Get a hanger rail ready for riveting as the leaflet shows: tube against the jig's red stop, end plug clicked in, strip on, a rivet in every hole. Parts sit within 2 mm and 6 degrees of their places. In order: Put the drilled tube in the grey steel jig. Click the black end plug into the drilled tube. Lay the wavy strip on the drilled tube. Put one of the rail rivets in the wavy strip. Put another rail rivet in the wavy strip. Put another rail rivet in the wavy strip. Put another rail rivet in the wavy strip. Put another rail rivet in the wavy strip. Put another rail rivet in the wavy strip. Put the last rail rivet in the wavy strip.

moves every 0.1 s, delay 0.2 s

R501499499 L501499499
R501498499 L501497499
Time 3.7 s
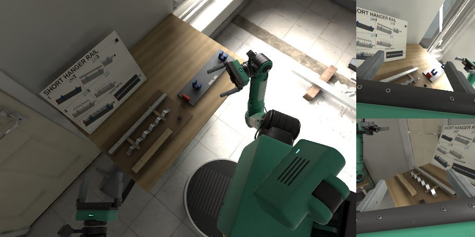C570 R539689358408507461461499592110e610770349 L443666265501507600595469501110e467744173

R501493499e500494500 L501493499e500494501
R501487499e500487499 L501487499e501488500
R501482499e500482498 L501482499e501482500
R501477499e499479502 L501477499e499479501
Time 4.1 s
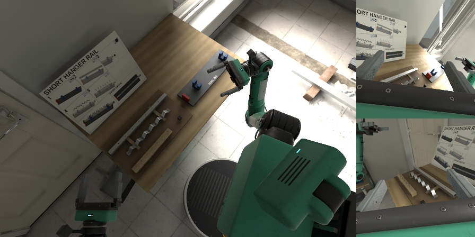C570 R539687358408507461461499592110e610769350 L443664265501507600595469501110e467743174

R501472500e499476507 L501472500e496475501
R501474500e500476506 L501474500e497476501
R501478500e500479501 L501477499e499479500
R501479499e499480500 L501479499e500480500
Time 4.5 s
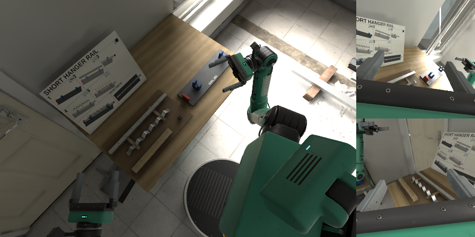C570 R539676358408507461461499592110e610760351 L443654265501507600595469501110e466733174

R501480499e499481499 L501480499e501481500
R501480499e500480499 L501480499e501481501
R501479499e500480500 L501479499e500480501
R501479499e499480499 L501480499e501480500
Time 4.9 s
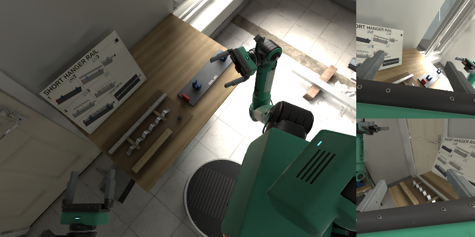C570 R539668358408507461461499592110e610751351 L443645265501507600595469501110e466724174

R501479499e499480500 L501479499e500480500
R501479499e500479501 L501478499e500479501
R501480499e500480500 L501479499e500480501
R501480499e499481499 L501480499e501481500
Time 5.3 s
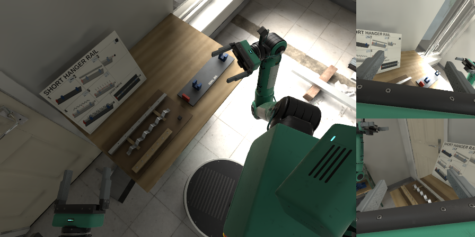C570 R539659358408507461461499592110e610742351 L443636265501507600595469501110e466715174

R501479499e499480500 L501479499e501480500
R501479499e500480500 L501480499e501480500
R501481500e500481498 L501482499e502482500
R501485500e500483492 L501485499e504484500
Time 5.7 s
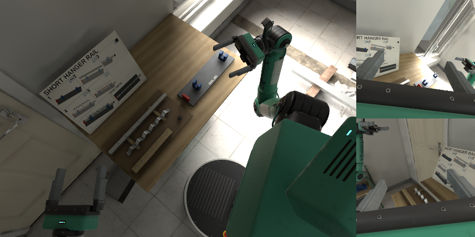C570 R539650358408507461461499592110e610733351 L443627265501507600595469501110e466706174

R501491499e500490493 L501490499e503490500
hold
L501499500
L501499500
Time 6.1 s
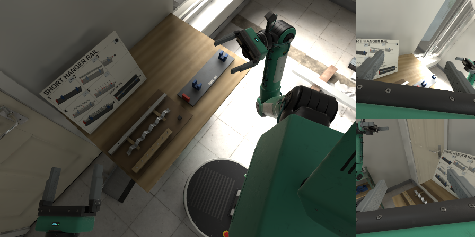C570 R539645358408507461461499592110e610726349 L443622265501507600595469501110e468700173

hold
hold
B499498497
B496488486
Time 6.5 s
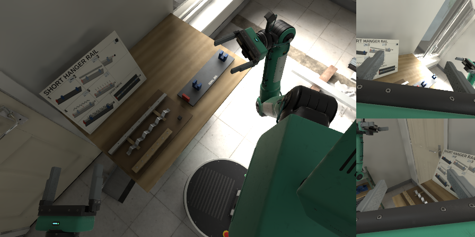C570 R539645358408507461461499592110e610726349 L443622265501507600595469501110e468700173

B491473469
B487460453
B484452443
B483450442
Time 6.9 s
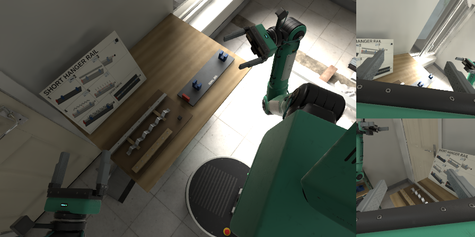C570 R551644365406508467467499594110e619726352 L449623278508507599595469495110e468700183

B484454446
B487465458
B492478473
hold
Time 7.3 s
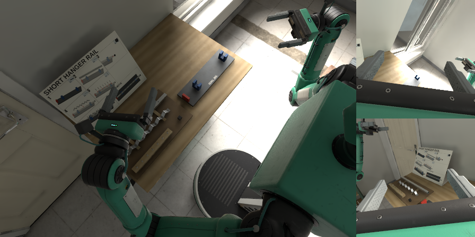C570 R590645387402507483483499599110e652726360 L476622318524508597593469479110e476700219

hold
hold
hold
hold
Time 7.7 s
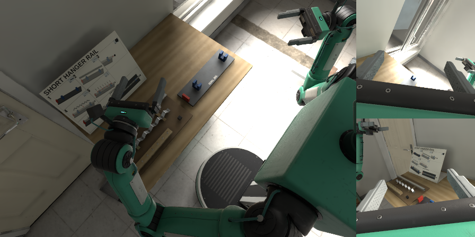C570 R595645388401507486486499599110e662726361 L478622323527507596592469477110e479700228

hold
hold
hold
hold
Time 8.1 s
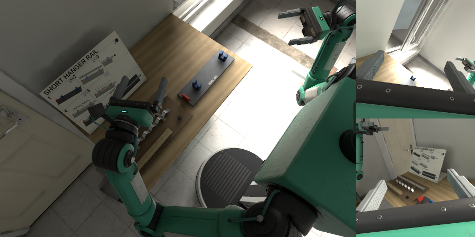C570 R596645389401507486486499599110e662726361 L480622323527507596592469476110e479700228

hold
R492507494501497498460 L499511501498502502460
R481515489503494496460 L495525502496504504460
R471522484504492495460 L490538504495506506460
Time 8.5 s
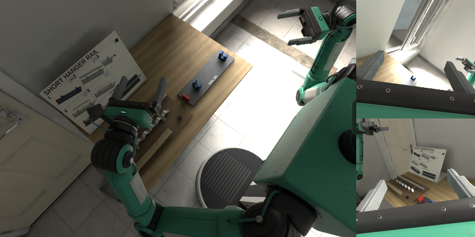C570 R595645388401507486486499599107e662726361 L479622323527507596592469476110e479700228

R466527480505491494466 L488546505494507508465
R463530478505490493500 L488551505493508509500e508509493
R463530479505489493500 L489551505493508509500e507507496
R463530480505489493500 L489551506493508509500e505505496
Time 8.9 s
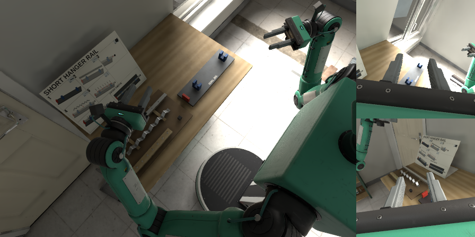C570 R581656381405517474473495596040e659728359 L474640325535518592592477470045e481703224

R463531480505489492500 L488551505492507509500e502503496
R463530479505489492500 L487551505492507509500e501501498
R463530480506489492500 L487551505492508509500
R463530480506490493500e479500508 L487551505493508509500
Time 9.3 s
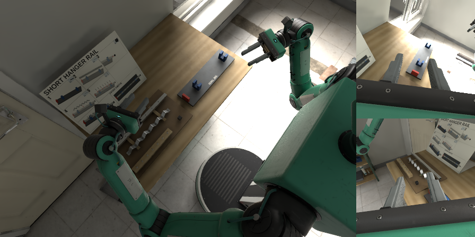C570 R564670372413530460456492589040e655729359 L469663328542533585591485461045e484706222

R463531480505490493500e476501508 L487551505493508509500
R463531480505489492500e474499510 L488551505492508509500
R463531481506489492500e472497511 L487551505492507509500
R463530481506489493500e470497509 L487551504493507509500
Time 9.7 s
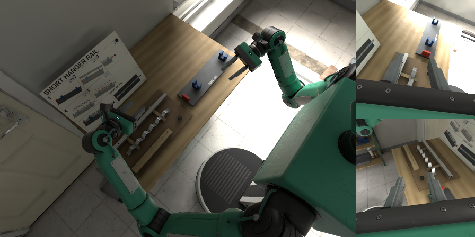C570 R547684363425542450441491580040e647729362 L462686331547547575587492451045e484706223

R464530481505489493500e467497508 L487551504493508509500
R463530481505490492500e465496507 L487550504493507509500
R463530482506490492500e464495506 L488550504493506508500
R463530482506489493500e462493505 L491550503494505507500
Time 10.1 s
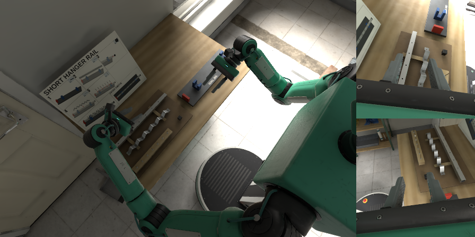C570 R531697355439554442427493568040e634728366 L456709333548561564581497442045e483705226

R464531482505489493500e462493504 L495546502496504505500
R466532483505490493500e464492501 L498537500
R468534485505491494500e468493498 L500526499
R475540488504493495500e478496496 L501513499500500501500
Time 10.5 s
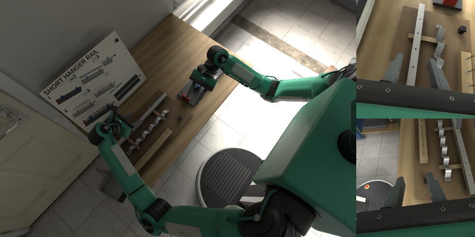C570 R515711347456565438417497555040e618725368 L452730335547569555577499436045e483705231

R484543492503495497500e489500494
R492536496
R498526499
R501514501
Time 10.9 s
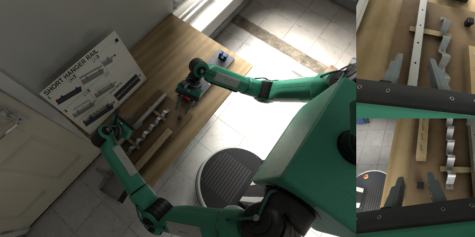C570 R505729342467571437411500546040e609724366 L452735335546569555577500436045e484706231

R501505500500500499500
hold
hold
hold
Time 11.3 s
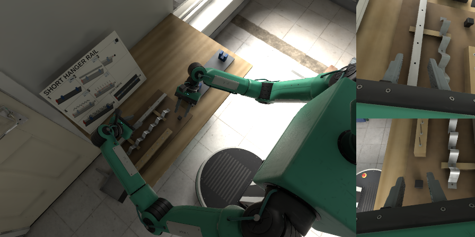C570 R504735342468571437411501546040e610725365 L452735335546569555577500436045e484706231

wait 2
R502498500 L502498500
R503498501 L503498501
L502498500
hold
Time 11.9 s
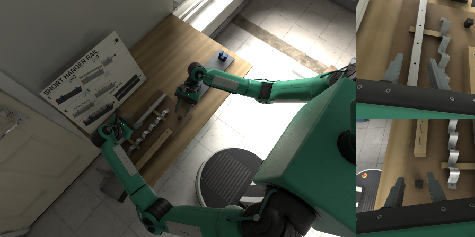C570 R504734342468571437411501546040e610725365 L452735335546569555577500436045e484706231

hold
hold
R500502498500504501500 L504506502
R498505497500509501500 L506514504
R497508497500512500500 L506516504
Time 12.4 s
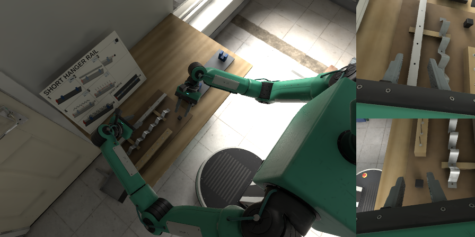C570 R505734342468571437411501546040e610725365 L452735335546569555577500436045e484706231

R497510497500513500500e509508485 L504515502
R498512497500510501500e507507486 L503514501
R499514498500505501500e505505491 L502512500
R500514500500502500500e503503495 L501506500
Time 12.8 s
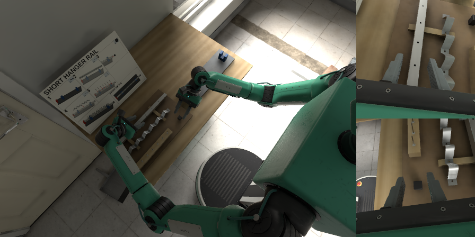C570 R503738341458571443420500560040e614728360 L454742336546569555577500436045e486708232

R501513500 L501501500
R501509500
hold
hold
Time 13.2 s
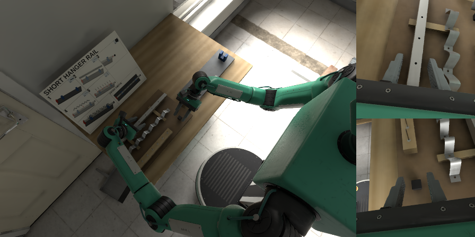C570 R503744341455571445423500563040e616729357 L454745336546569555577500436045e487709232

hold
R501499500500500500460 L501499500500501500460
L501499500500501500460
L501499500500500500463
hold
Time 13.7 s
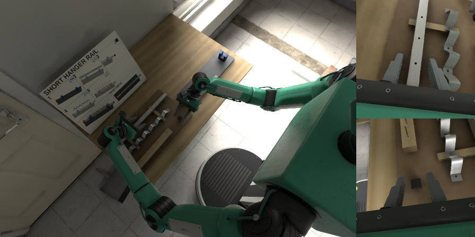C570 R503745341455571445423500563037e617729357 L454745336547569555577500436037e487709233

hold
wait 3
R502486500499502499500
R503472501497505497500
R507462507495508494500e492497504
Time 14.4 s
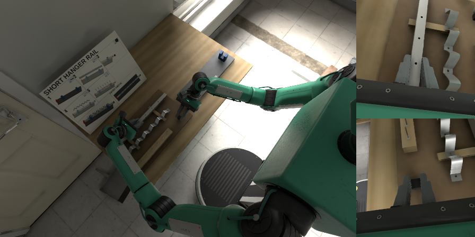C570 R503745341455571445423500563018e617729357 L454745336547569555576500436019e487709233

R512461513493511491500e493497504
R518471519492513490500e500498506
R522483525491513490500e508499507
R525492529491513490500e513500506
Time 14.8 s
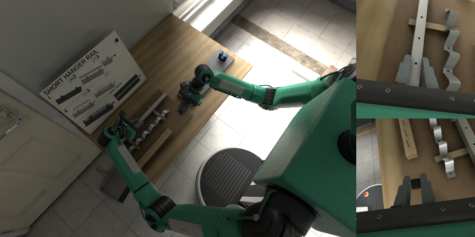C570 R505731344455571446431511572018e615728359 L454745336547569555577500436019e487709233

R525496530492513489500e514499506
R526497530492513489500e514499507
R526497530491513490500e514500507
R526497530491513490500e516498511
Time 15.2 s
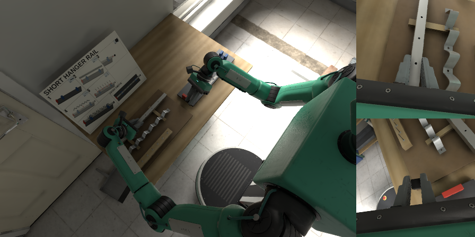C570 R515726356454571446451531581018e620728361 L454745336547569555577500436019e487709233

R526497530492513489500e521492521
R525497529492513489500e524489525
R526497530491513490500e526488526
R526497530491513490500e523490521
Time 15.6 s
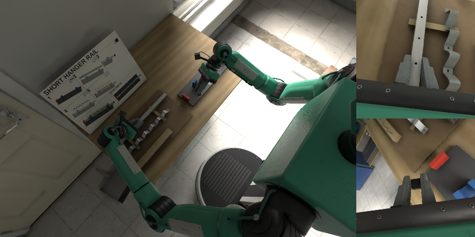C570 R526725369455571446474547584018e628727367 L454745336547569555577500436019e487709233

R526497530492513490500e519492515
R525497529492513490500e522487518
R525497530492514489500e523485520
R525497530492514489500
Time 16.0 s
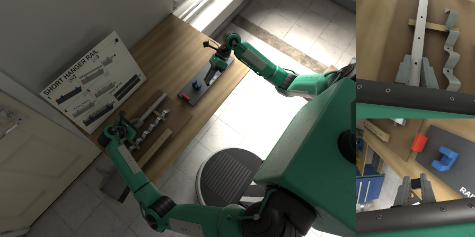C570 R537724382455571446499560580018e639723376 L454745337547569555577500436019e487709233

R525497529491513490500e519487516 L501497499
R524497528491513490500e522482519 L501486500
R523498529492513489500 L502472501
R522499528492513490500 L508462506
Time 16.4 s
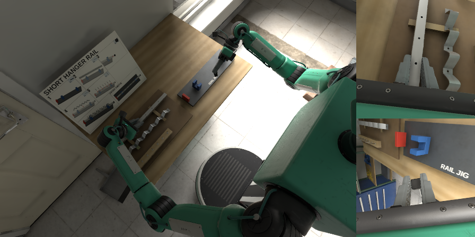C570 R548723396454571446524568569018e649717383 L454745337547569555577500436019e487709232

R521499527492513490500 L516459512e496496508
R520499527492513489500e514483514 L528470521e502501514
R520500528491514489500e515480517 L537484530e507505519
R519500528492514490500 L542494533e511508522
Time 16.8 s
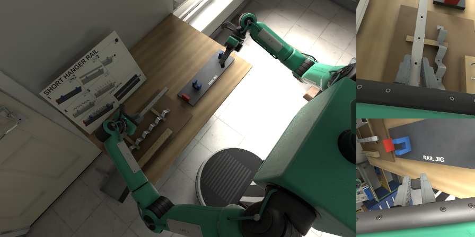C570 R557722408454571446548571552018e656711388 L458731339546570555577500436019e485707233

R518500527492514490500 L543497534e513508524
R516500525492513490500 L542499532e513507524
R516501526492513489500 L543500533e513507525
R515501525492513489500e502488511 L542499533e514506526
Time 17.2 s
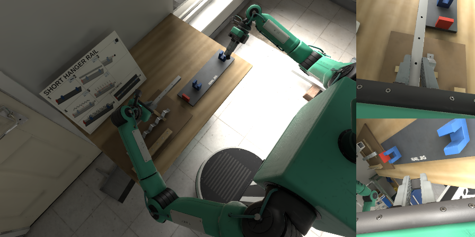C570 R566722421454571446567567531018e662705393 L475727354546570555577500436019e489710241

R515501525492513490500e507480514 L542498533e515504528
R516501526492514490500e505481514 L543499532e516503528
R517500526492514490500 L543499532e517502529
R516501525492513490500 L542499532e517501530
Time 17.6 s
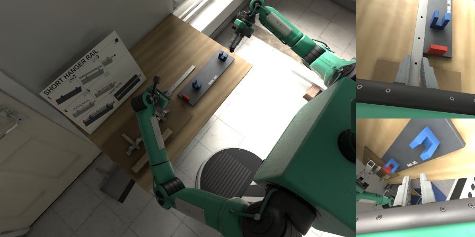C570 R572723432455571446581558508018e664699398 L493727369547570555576499436019e495712252

R515500525492513489500 L542498533e518499531
R515501525492513489500 L542499532e519498531
R516500525492513490500e495485512 L542499532e520497531
R516500525492514490500e496482514 L542499532e521495532
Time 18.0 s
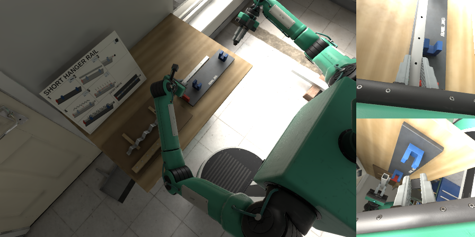C570 R579724444454571446588544483018e663694402 L512727384547570555576499436019e503713264

R516500525492514489500e492484513 L542498532e522493532
R514502523492514489500 L542498532e523492532
R511505518492513490500 L541498531e523490532
R506509509492513490500 L536499527e522490529
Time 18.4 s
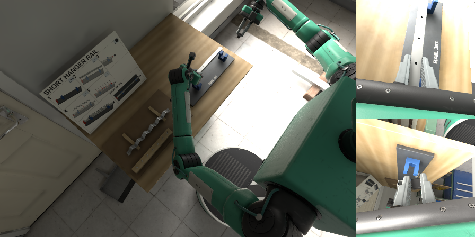C570 R586725456454571446588526460018e662687407 L530727398547570555576499436019e512711278

R501512501493512490500 L531501522
R499511497494510492500 L518507513
R499507496496507494500 L508512505
R499503497498504497500 L502509500
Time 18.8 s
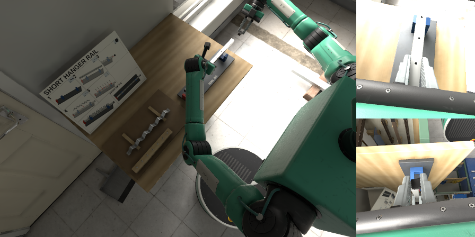C570 R589729462454571446580507441018e659686409 L547728412547570555577499436019e521708289

hold
hold
hold
hold
